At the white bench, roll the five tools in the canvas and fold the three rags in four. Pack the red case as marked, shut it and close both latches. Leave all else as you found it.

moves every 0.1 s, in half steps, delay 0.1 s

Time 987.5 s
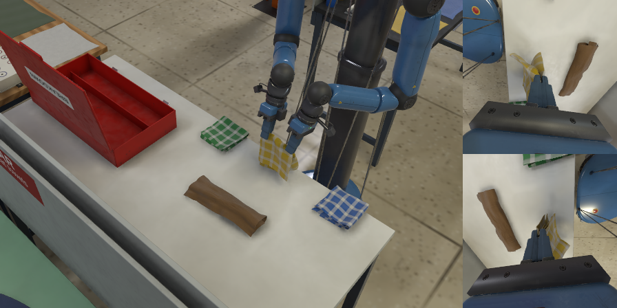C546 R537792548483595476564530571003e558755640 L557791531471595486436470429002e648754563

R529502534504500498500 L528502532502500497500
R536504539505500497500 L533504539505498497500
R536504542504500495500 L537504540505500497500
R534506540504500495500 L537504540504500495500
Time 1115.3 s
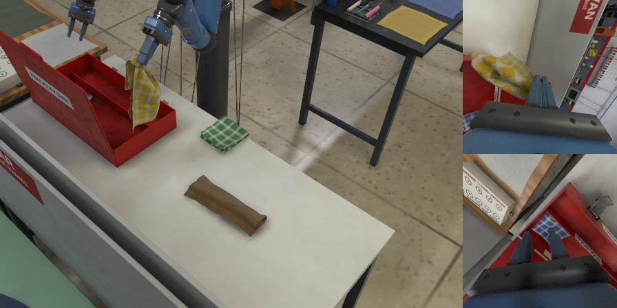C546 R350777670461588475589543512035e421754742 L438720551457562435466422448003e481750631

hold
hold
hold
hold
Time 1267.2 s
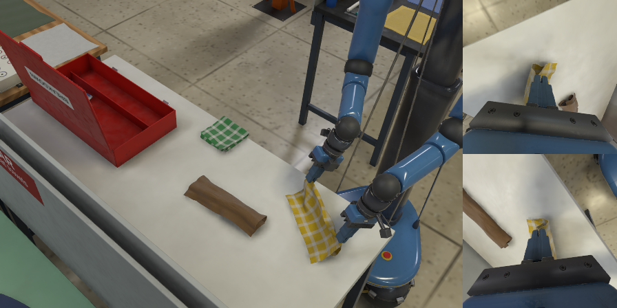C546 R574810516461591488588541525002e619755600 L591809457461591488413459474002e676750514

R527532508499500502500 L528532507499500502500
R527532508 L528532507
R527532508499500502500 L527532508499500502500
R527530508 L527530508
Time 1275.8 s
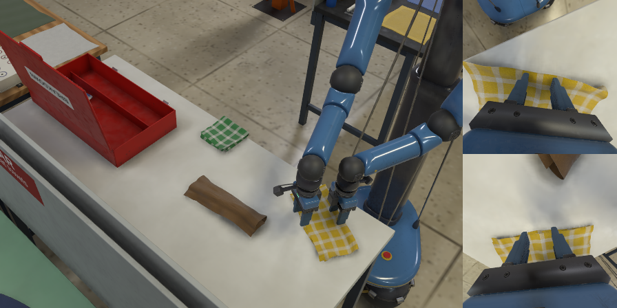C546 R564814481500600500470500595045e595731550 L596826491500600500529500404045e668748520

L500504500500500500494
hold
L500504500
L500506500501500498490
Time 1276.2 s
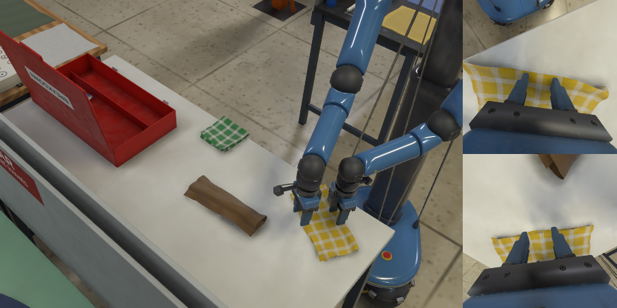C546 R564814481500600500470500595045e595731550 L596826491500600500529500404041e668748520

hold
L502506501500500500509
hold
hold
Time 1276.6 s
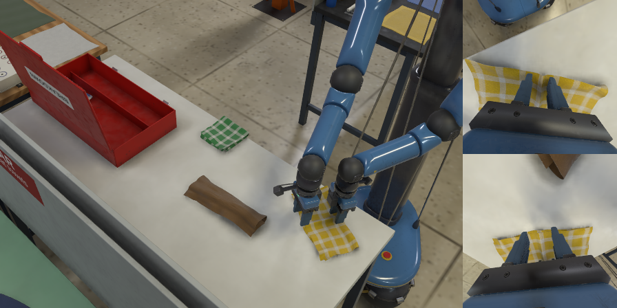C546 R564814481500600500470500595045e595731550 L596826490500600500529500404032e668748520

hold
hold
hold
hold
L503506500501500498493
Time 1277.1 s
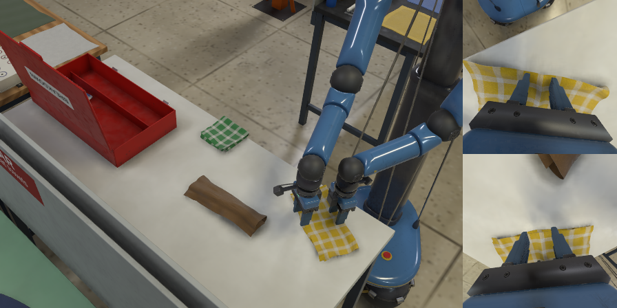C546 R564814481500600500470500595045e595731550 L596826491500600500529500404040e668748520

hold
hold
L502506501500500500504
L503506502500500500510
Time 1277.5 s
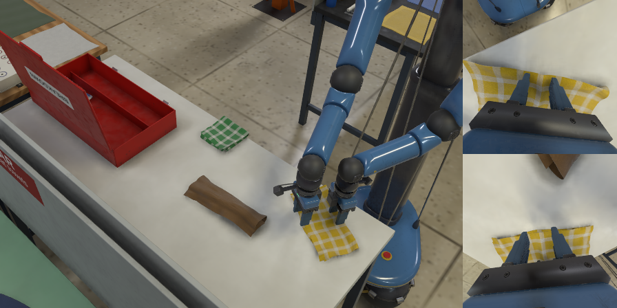C546 R564814481500600500470500595045e595731550 L596826490500600500529500404036e667748520

hold
L503506500501500498496
hold
hold
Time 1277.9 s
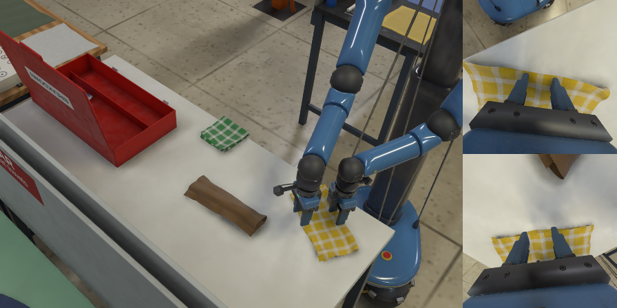C546 R564814481500600500470500595045e595731550 L596826490500600500529500404045e668748520

hold
hold
L503506502
L503506502500500500494
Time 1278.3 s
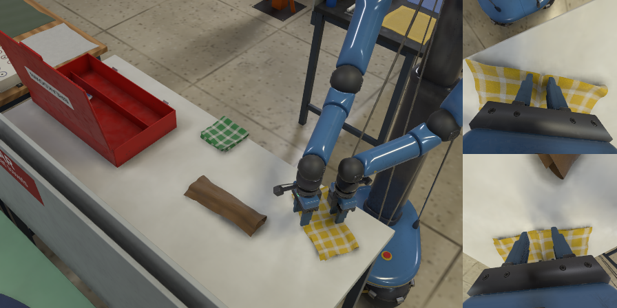C546 R564814481500600500470500595045e595731550 L596826490500600500529500404030e668748520

hold
hold
hold
L502506501501498498495
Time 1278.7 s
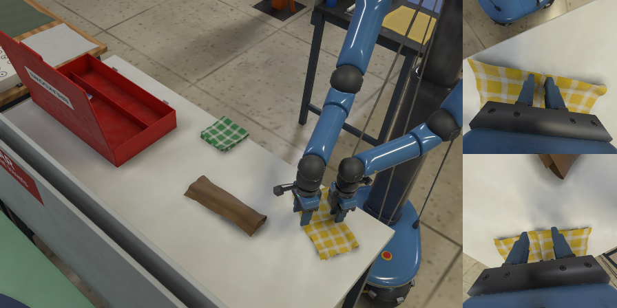C546 R564814481500600500470500595045e595731550 L596826490499600500529500404024e668748520

hold
hold
hold
L502506501500502500494
hold
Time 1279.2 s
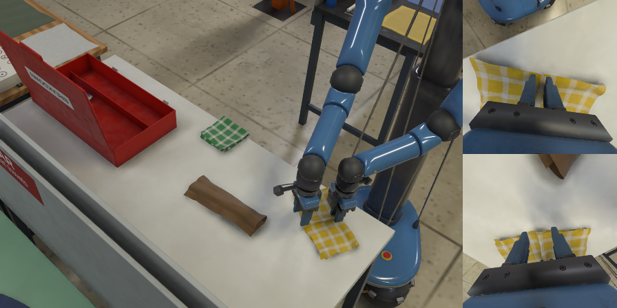C546 R564814481500600500470500595045e595731550 L596826490500600500530500405020e668748520

hold
hold
L503506500501500498494
hold
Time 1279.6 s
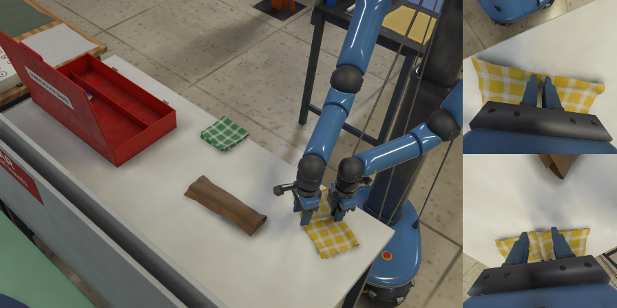C546 R564814481500600500470500595045e595731550 L596826490500600500529500404013e668748520

hold
hold
hold
L503508502500500500490
hold
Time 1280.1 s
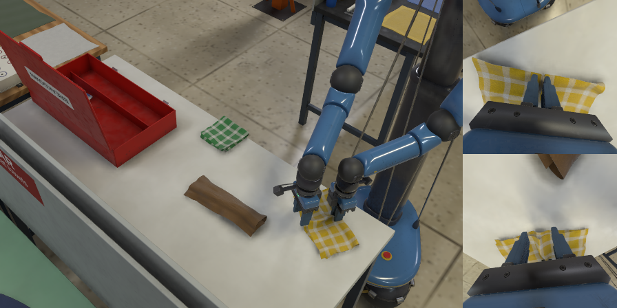C546 R564814481500600500470500595045e595731550 L596826490500600501529501404010e667748520

L504508501498498499497
L504508501498498499495
hold
L502508501
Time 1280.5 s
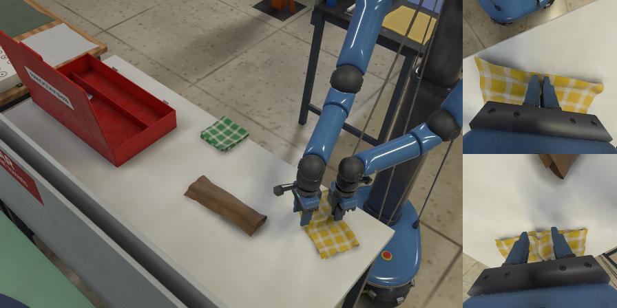C546 R564814481500600500470500595045e595731550 L596826490499600500530500405009e668748520

hold
hold
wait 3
L502500501499500504500
L504500501497502510500
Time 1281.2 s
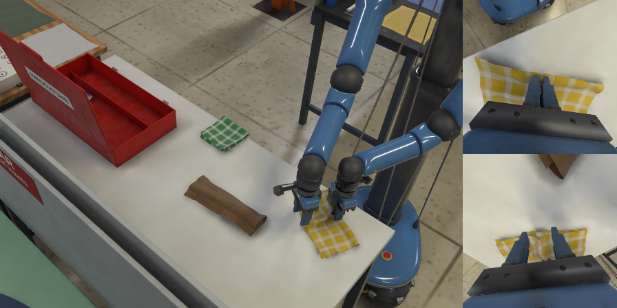C546 R564814481500600500470500595045e595731550 L596826490500600500530500405009e668748520

L504500501495502516500
L504496501494500521500
L503492500494500521500
L503490500494500521500
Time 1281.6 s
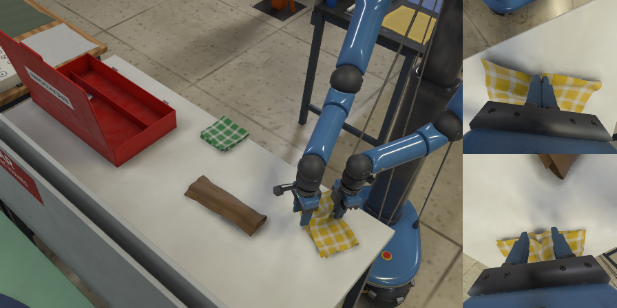C546 R564814481500600500470500595045e595731550 L596824491488599496529500404005e676751523

L501490498493500518500
L500492500494500513500
L500494500
L502498501
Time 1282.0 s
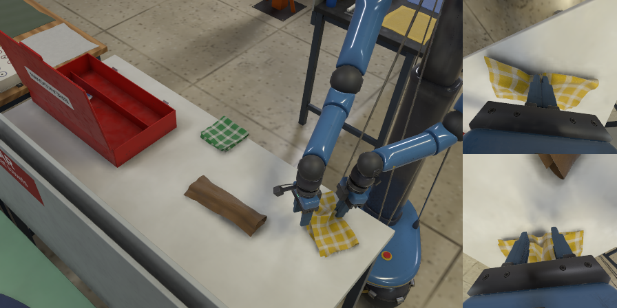C546 R564814480500600500470500595045e595731550 L597822490475596492529500404005e684753526

hold
hold
R509504502
R517508504500500500497
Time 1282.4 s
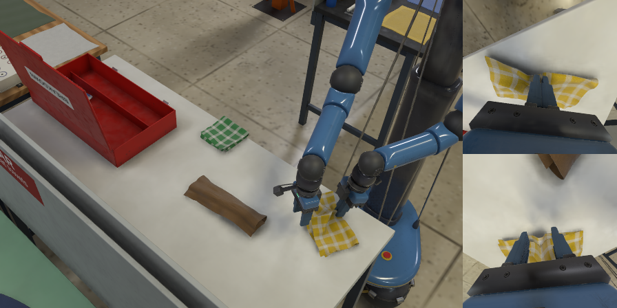C546 R564814481500600500470500595045e595731550 L597822491475596492529500404005e684753527

R526512506
R531514507
R528518507
R522524505
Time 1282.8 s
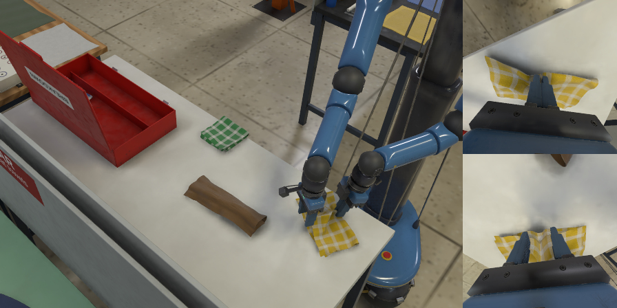C546 R569817482500600500470500595042e598734552 L597822491475596492529500404005e684753527

R513530503
R509532502
R504526501
R503520502
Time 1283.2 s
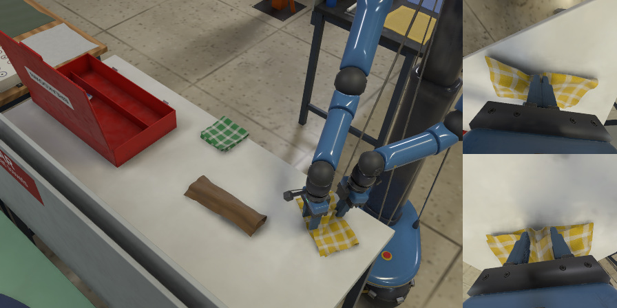C546 R572823482500600500470500595042e599734551 L597822491475596492529500404005e684753527

R502510501
R500502500500500500497
hold
hold
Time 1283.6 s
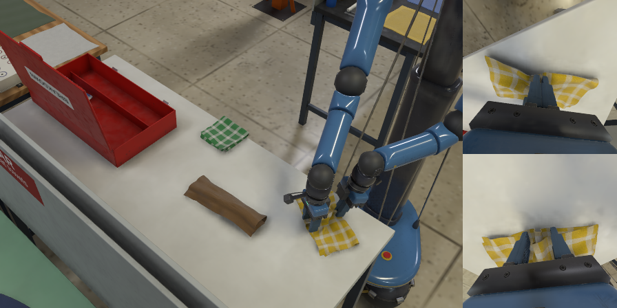C546 R573826483500600500470500595042e599732550 L597822491475596492529500404005e684753527

hold
R502500501
hold
hold
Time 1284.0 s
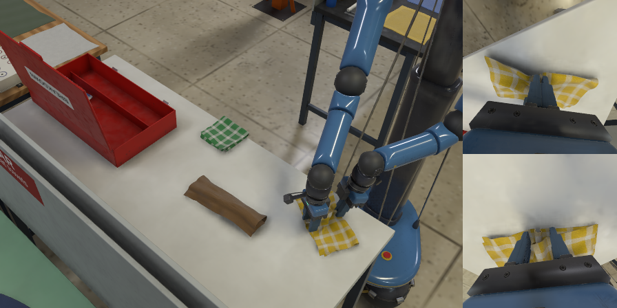C546 R573826483500600500470500595039e599732550 L597822490475596492529500404005e684753527

hold
R500492500502500501505
R501486498502500501506
R507486501
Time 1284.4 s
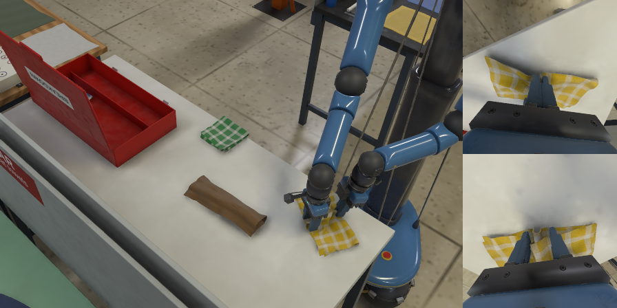C546 R573825483499600501470499595039e599733550 L597822491475596492529500404005e684753527

R512488502
R513498503
R510510503
R506514502
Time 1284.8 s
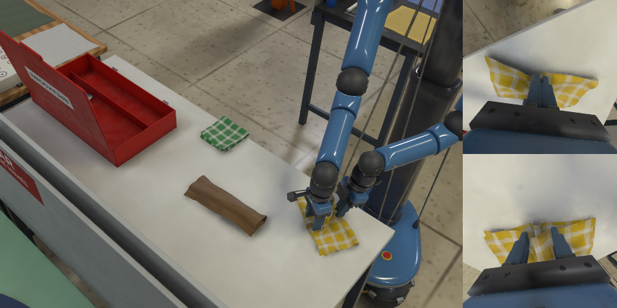C546 R575824483499600501470499595045e601735552 L597822491475596492529500404005e684753527

R500510500
R498506499
R500502500
hold
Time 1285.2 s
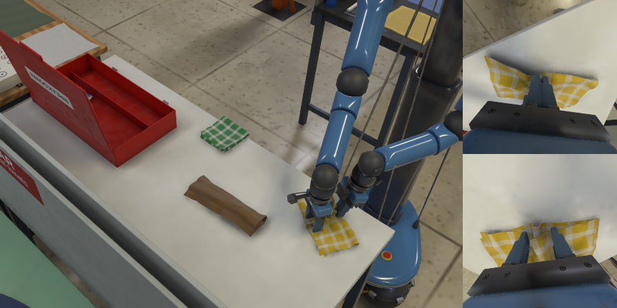C546 R575826483499600501470499595045e601734551 L597822490475596492529500404005e684753527

hold
hold
R500502500
R500504500
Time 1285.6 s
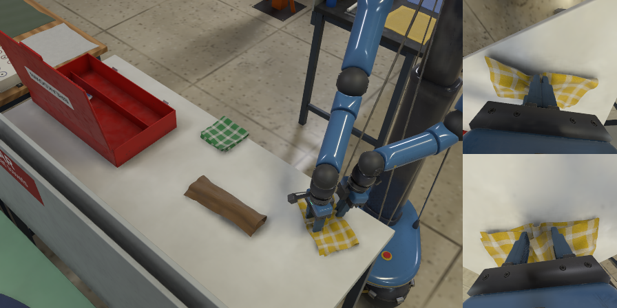C546 R576826483499600501470499595045e601734551 L597822491475596492529500404005e684753527

R500504500
R502504501500500500492
hold
R500504503
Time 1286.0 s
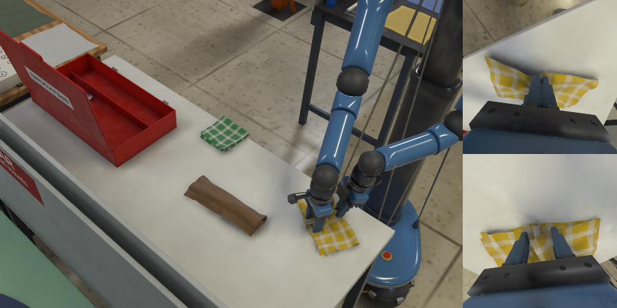C546 R576826483499600500470500595045e600734551 L597822491475596492529500404005e684753527

hold
R500506503501500498490
hold
R500504503500500500510
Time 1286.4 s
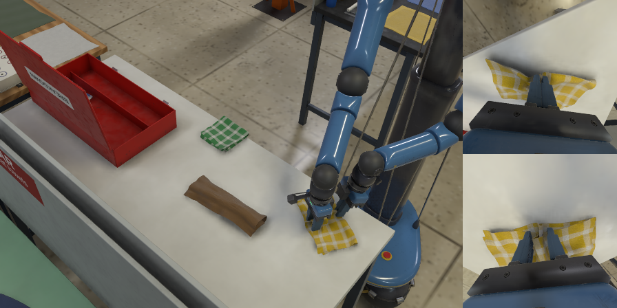C546 R576826483500600500470500595030e600733551 L597822491475596492529500404005e684753527

hold
hold
hold
R500504503501500498492
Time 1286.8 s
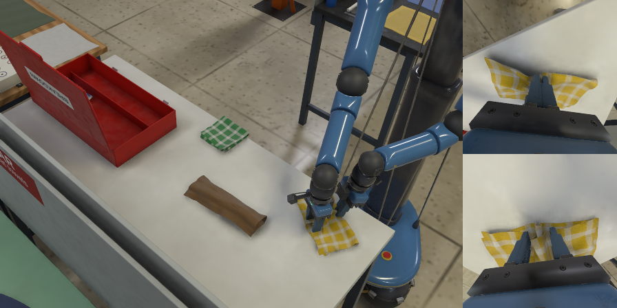C546 R575826483499600500470500595040e600734551 L597822491475596492529500404005e684753527

hold
R500504503502500501492
hold
hold
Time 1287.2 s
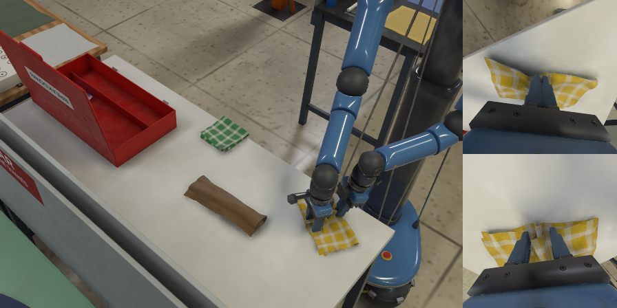C546 R575826483499600500470500595037e600733551 L597822491475596492529500404005e684753527

hold
R500506503501500498495
hold
R500504503500502500495
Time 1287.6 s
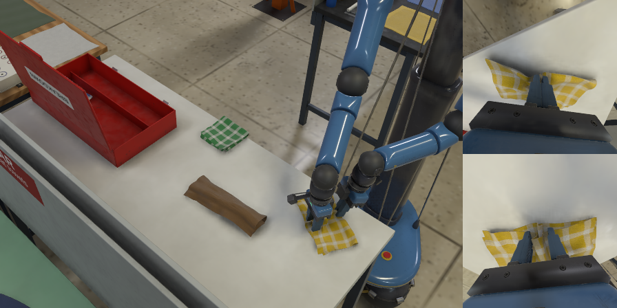C546 R575826483500600500470500595032e600733550 L597822491475596492529500404005e684753527

hold
R500506503500500500493
hold
R502506504503500500494
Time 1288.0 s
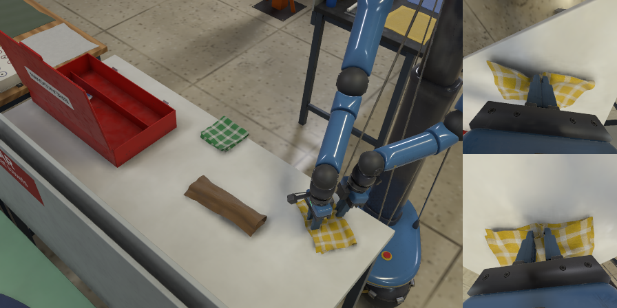C546 R575826483499600500470500595021e600734551 L597822491475596492529500404005e684753527

hold
R500506503500500500494
hold
R501506506501500498494
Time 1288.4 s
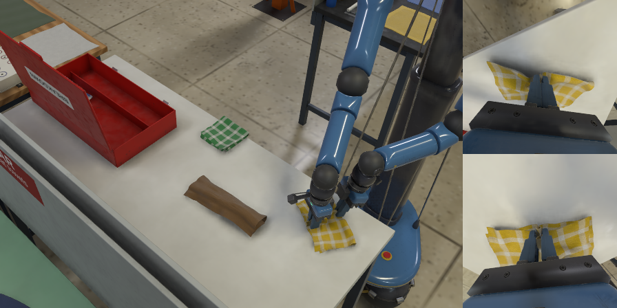C546 R575826482499600500470500595012e600733551 L597822491475596492529500404005e684753527

R502506504501500498494
R500506503500500500495
R500506503502500501495
R502506504503500500495
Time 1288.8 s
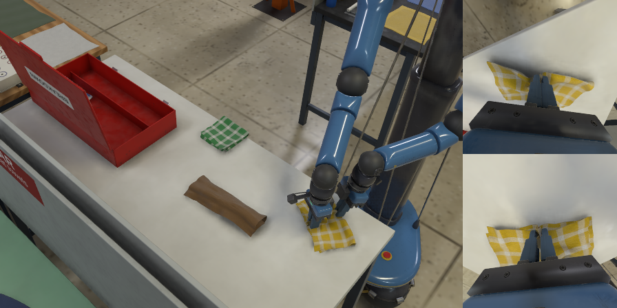C546 R575826483499600500470500595010e600734551 L597822491475596492529500404005e684753527

hold
hold
hold
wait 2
R500498503 L500494500
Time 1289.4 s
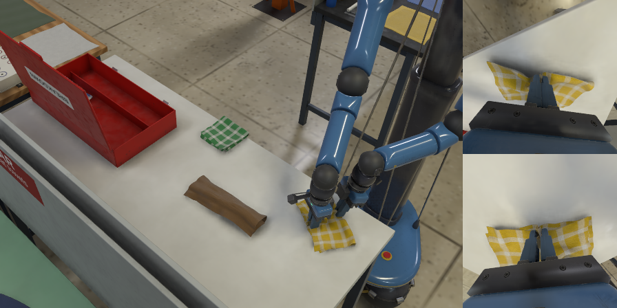C546 R575826483499600500470500595010e600733550 L597822491475596492529500404005e684753527

R501490506500500497500 L500488500501500498500
R500482503498498496500 L500482500
R499476502498498496500 L500478500500498497500
R499472502498500496500 L503476500498498496500
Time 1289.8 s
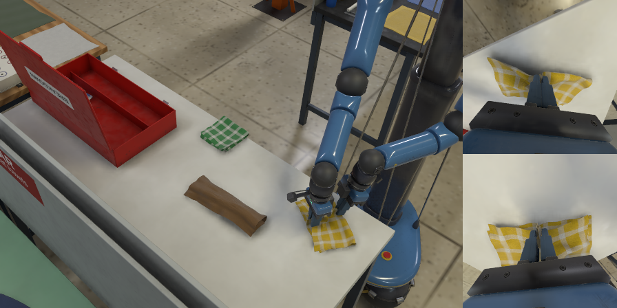C546 R576823483501600499469501595010e601735553 L597819490476597492530500405005e684753527

R500472503501500496500 L501476498498498496500
R500472500501498496500 L500478500
R500474500498498496500 L500478500501498496500
R500480500 L500482500
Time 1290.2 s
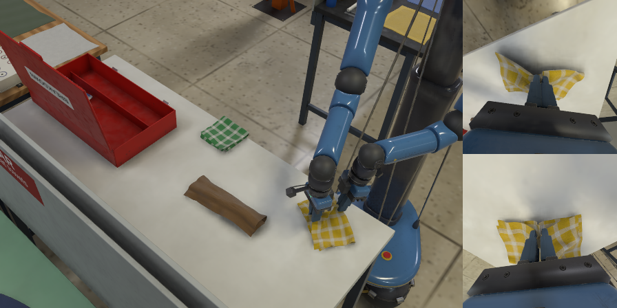C546 R575817483505600499469502595010e601737555 L597814490478597491531498405005e684753527

R499486502500500497500 L500486500500500497500
hold
R500496500
hold
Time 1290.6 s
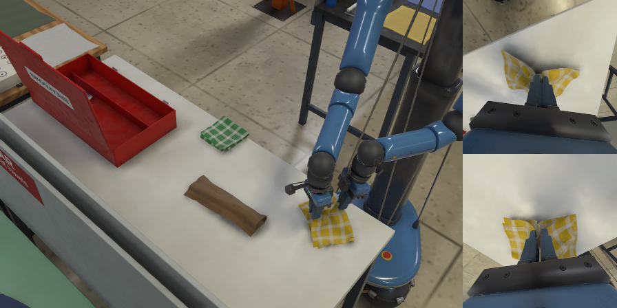C546 R575815483506600499469503595010e601738557 L597812490480598491532498405005e683753526

hold
hold
R497492500500504500500 L498490499497504500500
R496482502497508500500 L497482495496510499500
R494474501496512499500 L496476492496514499500
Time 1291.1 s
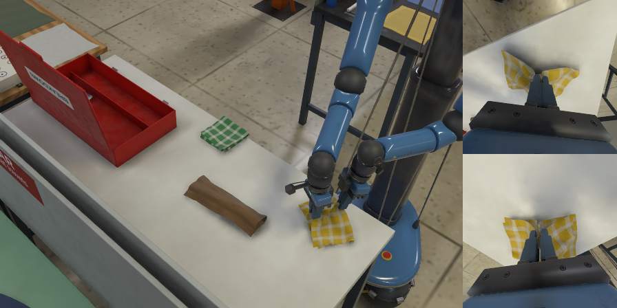C546 R575814483506600499470503595010e601738557 L597811490480597490531497405005e683753526

R492470501496516499500 L496470489496516499500
R490468500496518499500 L494468488493518499500
R492468501494516498500 L493468489493516499500
R493474499496512499500 L493476492496512499500
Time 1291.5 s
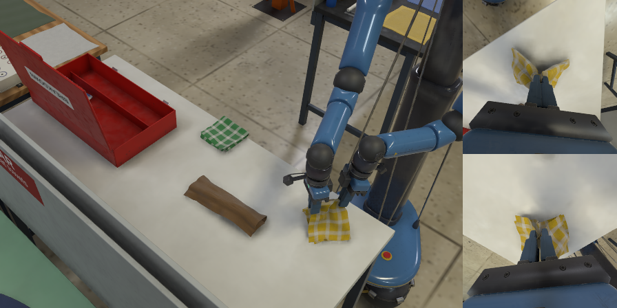C546 R573807483506600494481507598010e601740560 L596805488479597489519493402005e681753525

R494482501497510500500 L497482495496510499500
L500490497
hold
L500500500
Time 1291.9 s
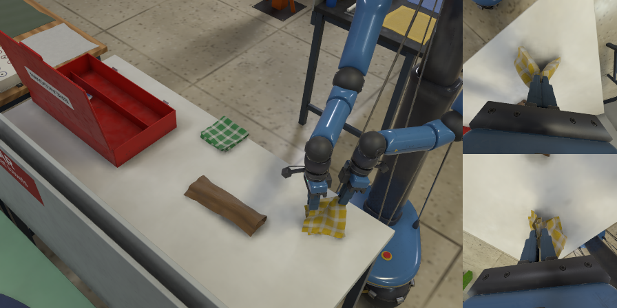C546 R572803483506599491488510599010e601741562 L595801486479597487512490401005e680753525

hold
L500500500
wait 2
R500490503497508500500 L500492497498510499500
R498482506494518501500 L498484493496518499500
